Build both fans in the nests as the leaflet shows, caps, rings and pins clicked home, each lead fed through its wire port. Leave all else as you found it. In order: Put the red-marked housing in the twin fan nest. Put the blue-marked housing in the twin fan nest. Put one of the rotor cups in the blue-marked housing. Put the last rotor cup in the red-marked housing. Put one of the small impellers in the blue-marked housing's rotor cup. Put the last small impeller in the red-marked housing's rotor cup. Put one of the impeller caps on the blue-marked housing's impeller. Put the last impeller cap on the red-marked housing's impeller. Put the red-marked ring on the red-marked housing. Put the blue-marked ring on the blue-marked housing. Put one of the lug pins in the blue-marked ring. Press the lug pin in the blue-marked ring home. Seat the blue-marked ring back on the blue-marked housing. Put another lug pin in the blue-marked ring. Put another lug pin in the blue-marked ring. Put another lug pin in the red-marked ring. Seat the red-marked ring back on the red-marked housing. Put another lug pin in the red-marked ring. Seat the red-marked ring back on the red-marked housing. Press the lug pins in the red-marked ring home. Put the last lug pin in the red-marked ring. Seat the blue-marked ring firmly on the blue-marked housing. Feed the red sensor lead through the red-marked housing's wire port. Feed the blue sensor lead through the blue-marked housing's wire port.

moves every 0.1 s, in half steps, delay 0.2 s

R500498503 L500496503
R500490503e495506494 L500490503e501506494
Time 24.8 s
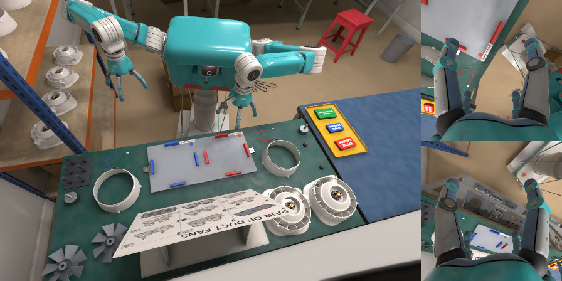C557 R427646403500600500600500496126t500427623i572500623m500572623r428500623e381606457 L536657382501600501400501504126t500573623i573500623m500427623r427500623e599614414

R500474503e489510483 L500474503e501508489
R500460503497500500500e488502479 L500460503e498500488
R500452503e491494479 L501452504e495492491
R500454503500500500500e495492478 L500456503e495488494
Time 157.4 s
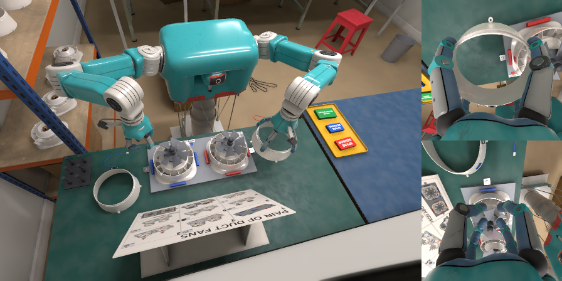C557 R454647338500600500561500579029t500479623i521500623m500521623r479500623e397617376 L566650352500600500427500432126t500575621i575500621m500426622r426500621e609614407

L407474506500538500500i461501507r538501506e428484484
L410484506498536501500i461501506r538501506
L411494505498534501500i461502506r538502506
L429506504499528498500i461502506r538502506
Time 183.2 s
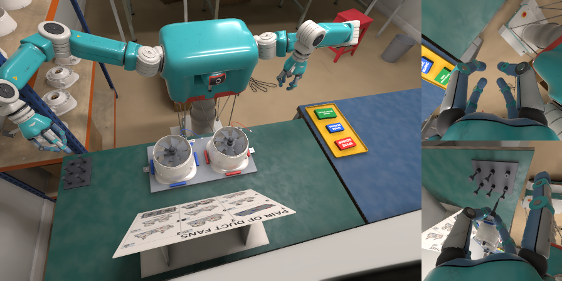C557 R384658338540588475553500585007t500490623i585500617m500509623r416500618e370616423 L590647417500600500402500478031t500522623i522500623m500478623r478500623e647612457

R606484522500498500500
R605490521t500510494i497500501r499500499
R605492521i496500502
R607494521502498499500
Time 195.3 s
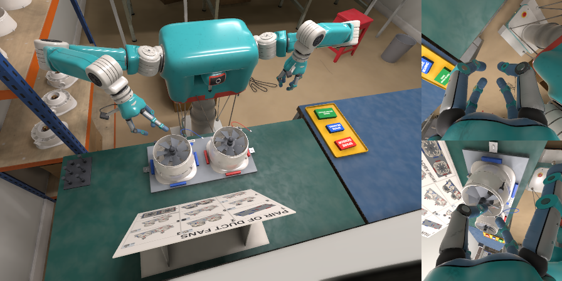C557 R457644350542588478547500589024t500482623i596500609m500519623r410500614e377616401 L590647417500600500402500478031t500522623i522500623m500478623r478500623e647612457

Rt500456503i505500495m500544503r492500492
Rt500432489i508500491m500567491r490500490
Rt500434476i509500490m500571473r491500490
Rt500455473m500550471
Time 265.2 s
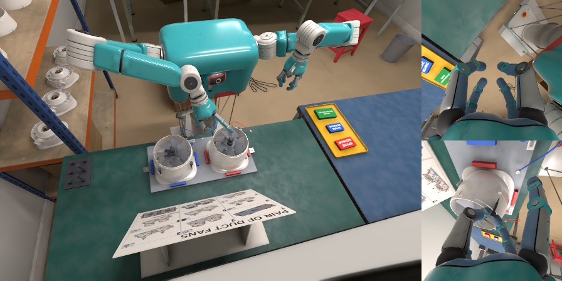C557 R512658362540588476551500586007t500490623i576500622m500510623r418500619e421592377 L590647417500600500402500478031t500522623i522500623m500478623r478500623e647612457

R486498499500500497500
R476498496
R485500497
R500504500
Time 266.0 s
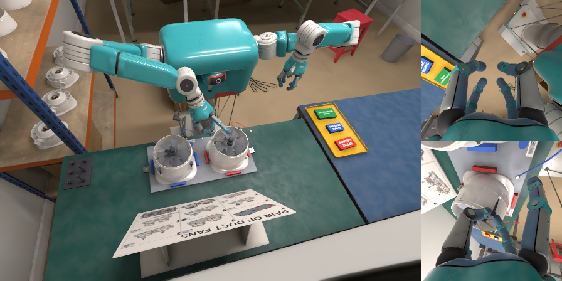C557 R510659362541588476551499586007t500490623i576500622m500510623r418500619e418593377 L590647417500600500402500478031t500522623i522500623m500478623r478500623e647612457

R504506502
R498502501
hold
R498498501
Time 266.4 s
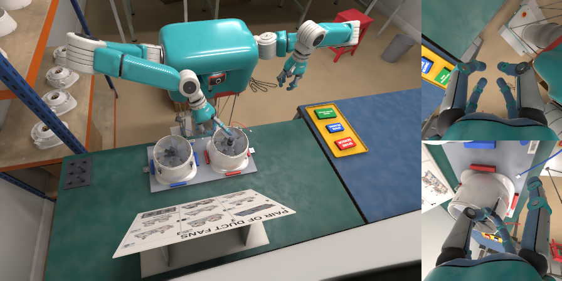C557 R512661362541588476551499586007t500490623i576500622m500510623r418500619e420594375 L590647417500600500402500478031t500522623i522500623m500478623r478500623e647612457

hold
hold
R498502501
R498508501
R498512501
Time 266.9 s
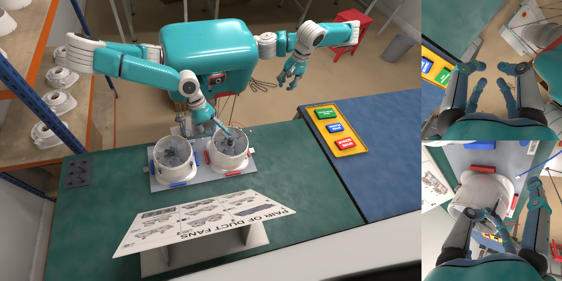C557 R512662362542588476551499586007t500490623i576500622m500510623r418500619e420594375 L590647417500600500402500478031t500522623i522500623m500478623r478500623e647612457

R500512503
R500508503
hold
hold
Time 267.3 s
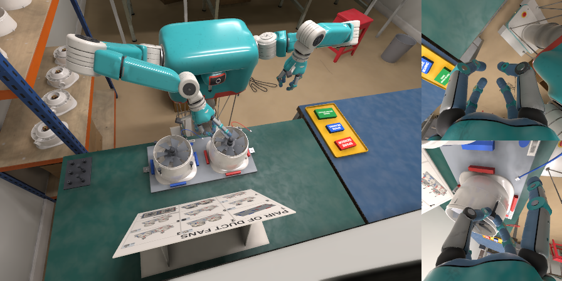C557 R512663362542588476551499586006t500490623i576500622m500510623r418500619e420594375 L590647417500600500402500478031t500522623i522500623m500478623r478500623e647612457

hold
Rt500505497m500492496
R497500500t500499500m500499500
R497498500t500499500m500501500
R500494500t500498500m500503500
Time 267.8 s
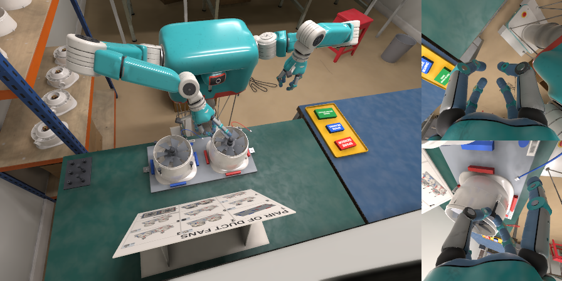C557 R512663362542588476551499586007t500490623i576500622m500511623r418500619e421595375 L590647417500600500402500478031t500522623i522500623m500478623r478500623e647613457

R500482500t500497500m500504500
R499470498t500494500i506500497m500506500r496500497
R496470495i512500493r493500495
R494478492i514500491m500503500r490500493
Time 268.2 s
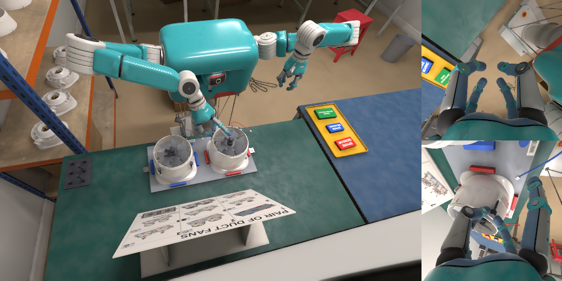C557 R511661361541588476551499586014t500487623i576500622m500514623r417500619e420594375 L590648417500600500402500478031t500522623i522500623m500478623r478500623e647613457

R493490488i513500491r491500493
R491498489i510500493r493500494
R495506494i507500495e496500501
R497510497r498500498e500498500
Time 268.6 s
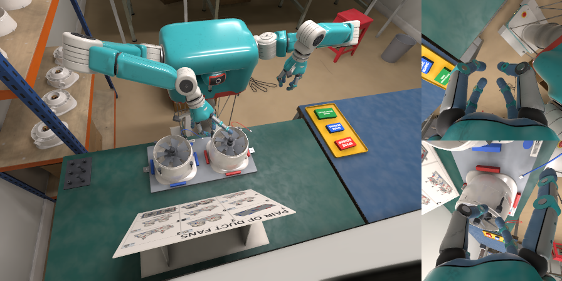C557 R510658359542588476551499586022t500483623i591500613m500518623r408500612e418594376 L590647417500600500402500478031t500522623i522500623m500478623r478500623e647612457

R498512501r498500498
R500512503r498500498
R500514503
R498516501
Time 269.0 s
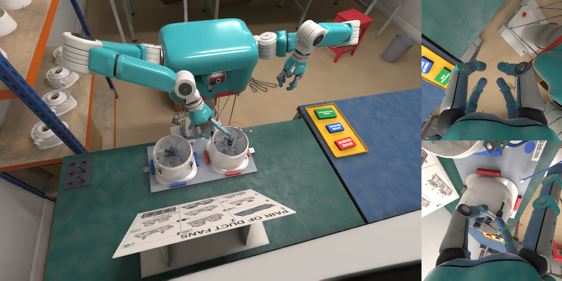C557 R510660359542588476551499586020t500483623i596500609m500516622r409500613e418594376 L590647417500600500402500478031t500522623i522500623m500478623r478500623e647612457

R497518500i501500499m500505502
R497518500m500507504
Rm500509505
R496516501m500511507
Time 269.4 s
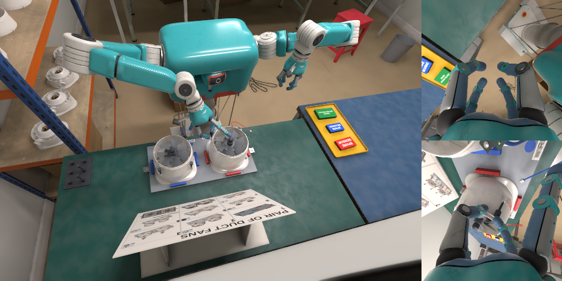C557 R510661359543587476551499586016t500483623i595500609m500511619r410500614e418595376 L590647417500600500402500478031t500522623i522500623m500478623r478500623e647612457

Rm500513507
Rm500515508
R496516498m500516508
Rm500518509
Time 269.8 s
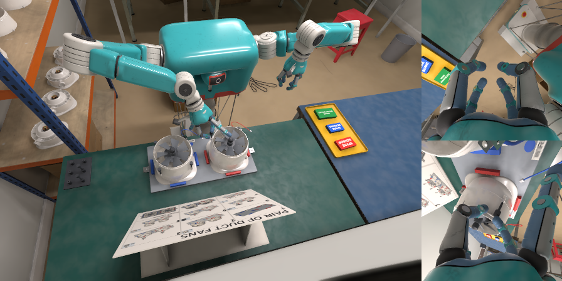C557 R510661359543587476551499586015t500483623i595500610m500511619r410500614e418595376 L590647417500600500402500478031t500522623i522500623m500478623r478500623e647612457

Rm500519509
Rm500521509
Rm500522509
Rm500523509
R498514501501500502500m500520507
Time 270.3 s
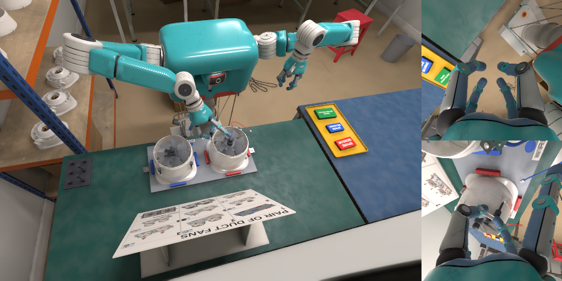C557 R510661359543587475551499586016t500483623i595500610m500512620r410500614e418595376 L590647417500600500402500478031t500522623i522500623m500478623r478500623e647612457

hold
hold
Rm500517505
hold
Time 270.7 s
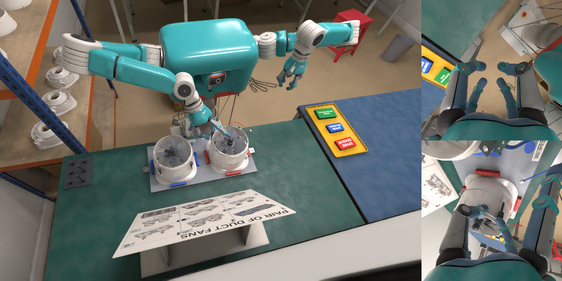C557 R510661359543587476551499586023t500483623i595500610m500519624r410500614e417595376 L590647417500600500402500478031t500522623i522500623m500478623r478500623e647612457

Rm500516504
hold
R498514501
R498502501m500515504
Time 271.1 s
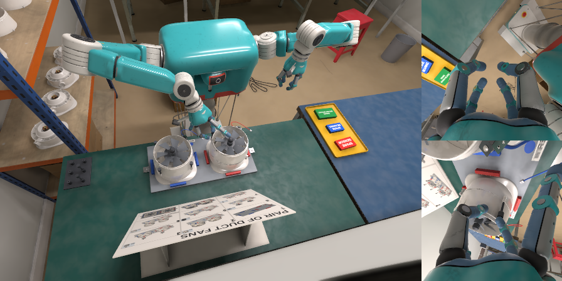C557 R510661359543587476551498586023t500482623i595500610m500519624r410500614e417595376 L590647417500600500402500478031t500522623i522500623m500478623r478500623e647612457

R500492503
R508490509500500503500m500512503
R511494517498498504500m500498499
R510506518498496504500m500488496
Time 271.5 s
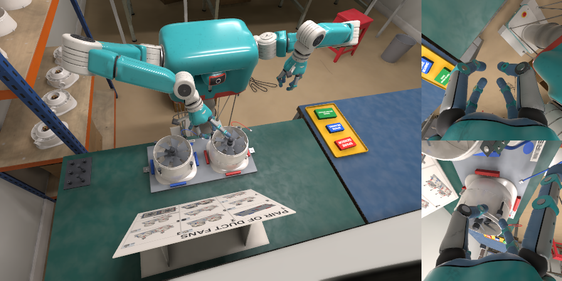C557 R510660359542588477551498586035t500482623i595500610m500531628r410500614e417595376 L590648417500600500402500478031t500522623i522500623m500478623r478500623e647613457

R506514513m500487495
R502516506m500490496
R500514503m500495498
R500508503
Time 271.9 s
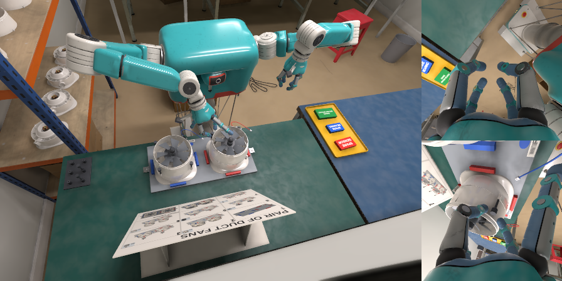C557 R511662362541588477550500587027t500482623i595500610m500523625r410500614e420594375 L590647417500600500402500478031t500522623i522500623m500478623r478500623e647612457

hold
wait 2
Rt500504500m500495500r494500494
hold
Rt500505500m500495500
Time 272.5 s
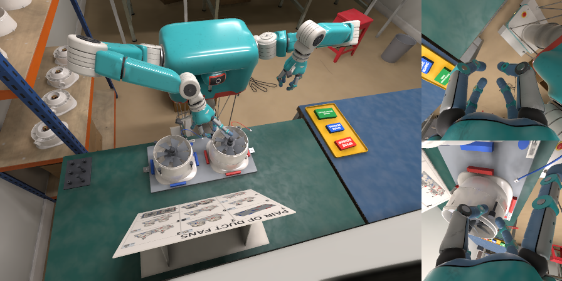C557 R512664362541588477550500587022t500483623i595500610m500518623r410500614e421595374 L590647417500600500402500478031t500522623i522500623m500478623r478500623e647612457

Rt500505500m500495500
Rt500505500m500495500
Rt500505500m500495500
Rt500502499m500497498
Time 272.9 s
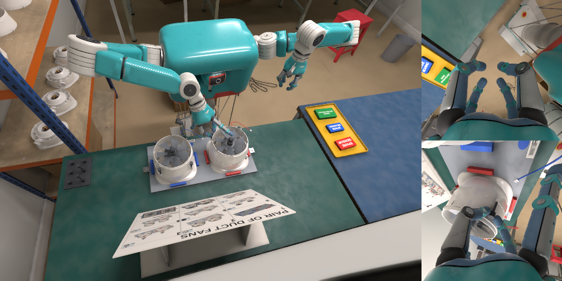C557 R512664362541588477550500587011t500489623i595500610m500512623r408500612e421595374 L590647417500600500402500478031t500522623i522500623m500478623r478500623e647612457

Rt500505497i499500500m500491495r497500498
Rt500509494i497500503m500485491r501500500
Rt500510494i494500505m500485491r504500503
R500496500t500510494i494500504m500484491r505500504
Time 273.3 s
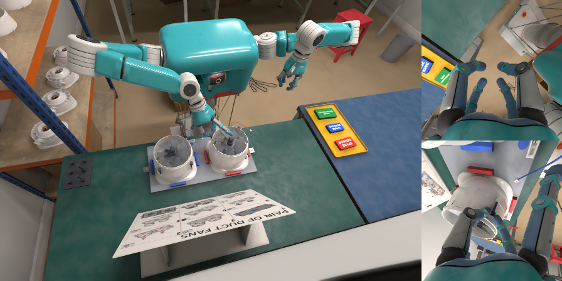C557 R512664362541588477550500587008t500490623i594500611m500511623r407500611e421595374 L590647417500600500402500478031t500522623i522500623m500478623r478500623e647612457

R500492500i494500504r505500504
Ri496500503r506500504
R500492503i494500504
R500496503r504500503
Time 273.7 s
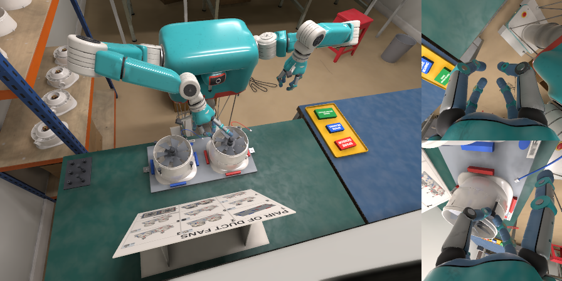C557 R512664362541588477550500587007t500490623i587500616m500511623r412500615e421595374 L590647417500600500402500478031t500522623i522500623m500478623r478500623e647612457

R498502501i497500502r505500503
hold
Ri499500500r501500500
R500498503i499500500r501500500
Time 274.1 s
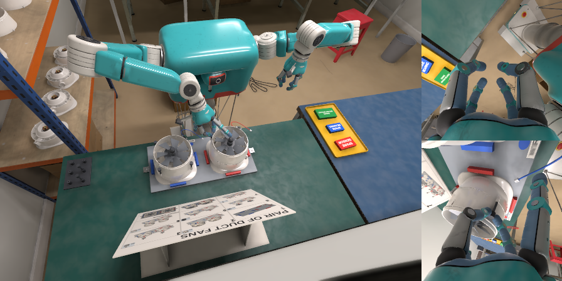C557 R512664362541588477550500587007t500490623i583500619m500510623r418500619e421595374 L590647417500600500402500478031t500522623i522500623m500478623r478500623e647612457

Rm500485492r502500501
Ri497500501r503500502
hold
Ri496500502
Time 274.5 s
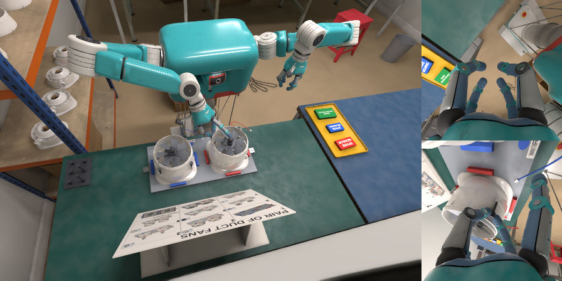C557 R512664362541588477550500587007t500490623i581500619m500510623r420500620e421595374 L590647417500600500402500478031t500522623i522500623m500478623r478500623e647612457

Rt500505497i499500500m500492496 L492498494t500508500i509500500m500491500r491500500
R500496500t500499500i502500499m500499500r499500499 L479498481t500517500i517500500m500482500r483500500
R500494500t500499500m500502500 L463500461t500524500i524500500m500475500r476500500
R498494501t500498500m500503500 L445500442t500526500i527500500m500472500r473500500
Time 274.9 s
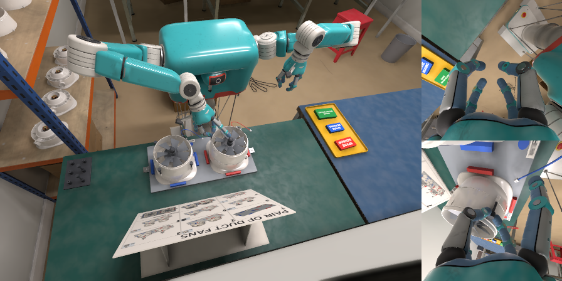C557 R512664362541588477550500587007t500490623i578500621m500510623r422500621e421595374 L588648416500600500402500478038t500526623i526500623m500475623r474500623e647612456

R497484503t500497499m500504499 L434500432t500526500i529500500m500472500r471500500
R491470505t500494500i505500497m500506500r495500497 L431502428t500527499i529500499m500472499r471500499
R482456507i510500494r489500493e479484522 L431502428t500525496i529500494m500472494r472500494
R474448506501500502500i512500492r489500493 L429502426t500522492i523500491m500476492r477500491
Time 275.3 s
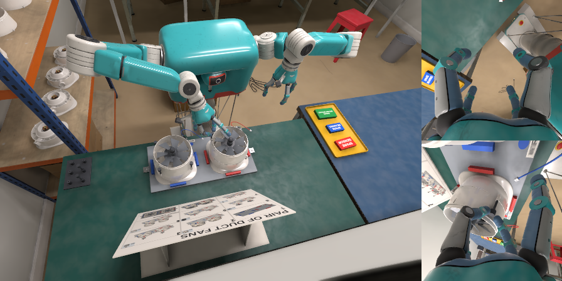C557 R511662362541588477550500587014t500487623i580500620m500514623r421500620e421594375 L576648402500600500402500478102t500558624i557500624m500443624r443500624e639612438

R456450500501500504500t500498500i511500492m500502500r489500492 L429502426e433494431
R430454490505500509500r492500494 L429504426t500508495
R412460484507500515500i505500496r494500495 L428504427
R405468479511500520500 L429504429t500501499m500499499
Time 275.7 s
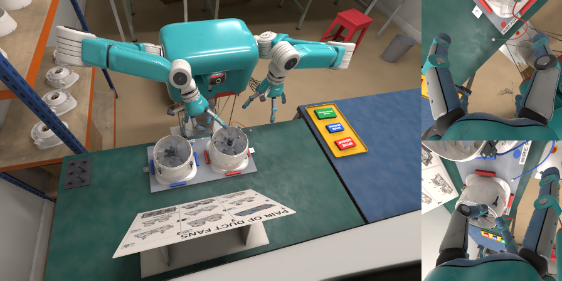C557 R503652362539589478550500587023t500482623i592500612m500518623r409500613e413592380 L561649385500600500402500478126t500583617i583500617m500416617r417500617e625612419

R403476476512500521500 L431506428m500500499
R400480476512500524500r499500499 L432508426500498500500
R400484476512500524500 L432510429
R402486474512500524500e474510519 L436514434
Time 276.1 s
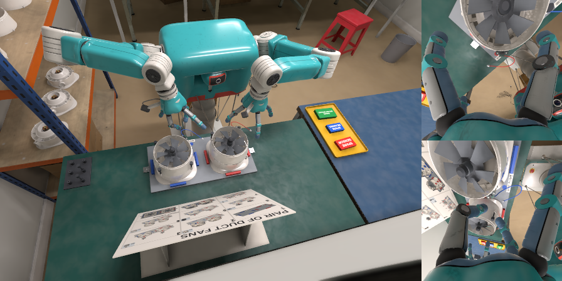C557 R481646358526596486550500587024t500481623i596500609m500518623r404500609e400596386 L545651369500600500402500478126t500585615i585500615m500415616r415500616e607612407

R404492475512500524500e479510515 L447518445
R411500477511500522500e482512510 L465518464
R431508482510500518500 L482514481
R456514490506500513500
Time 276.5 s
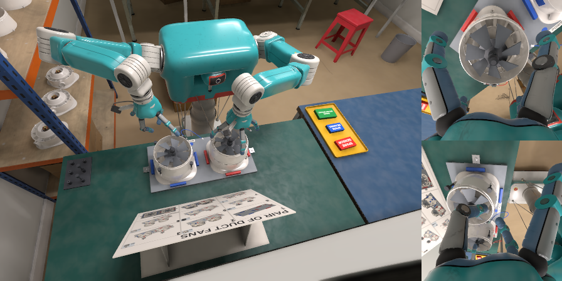C557 R459644353509600495549500587024t500481623i596500609m500519623r404500609e393599390 L532655355500600501403501478126t500585615i585500615m500415615r415500616e588614400

R476512496502500509500
R492504499501500504500
hold
hold
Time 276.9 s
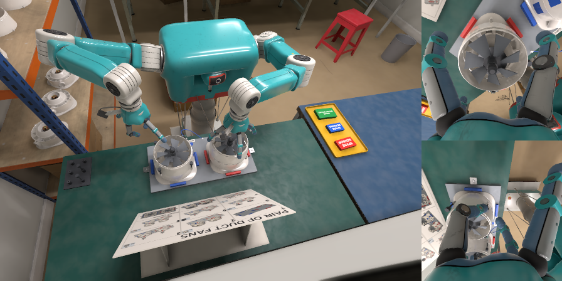C557 R450647350500600500549500587024t500481623i596500609m500519623r404500609e391602391 L531657353500600500403500478126t500585615i585500615m500415615r415500616e585616399

hold
hold
hold
L498510501
L497522503
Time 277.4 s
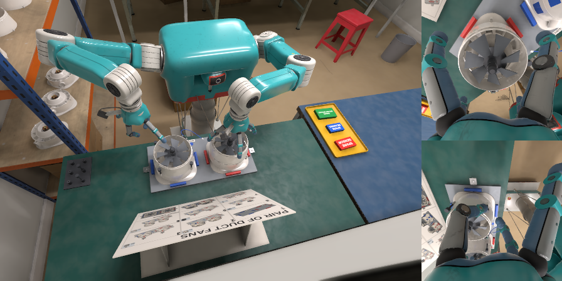C557 R450647350500600500549500587024t500481623i596500609m500519623r404500609e391602391 L531656354500600500403500478126t500585615i585500615m500415615r415500616e585616399

L497530503
L497530503
L498528501
L498522501
